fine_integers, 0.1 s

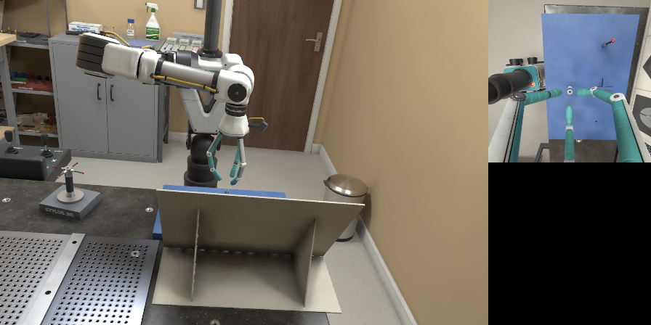R 436 37 105, 0 0 -100, 82 -57 0, 36, tips 0 -25 199, 21 13 199, -21 12 199. Base. Camera 1461 -139 680, -87 19 -45, 15 98 11
43618,3748,10487,27793,14625,-54,3625,0,-2463,19925,2098,1251,19946,-2146,1185,19948,0,0,0

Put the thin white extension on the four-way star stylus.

43604,3720,9895,27790,14623,-60,3078,0,-2063,19925,1698,951,19946,-1646,985,19948,1,3,-1
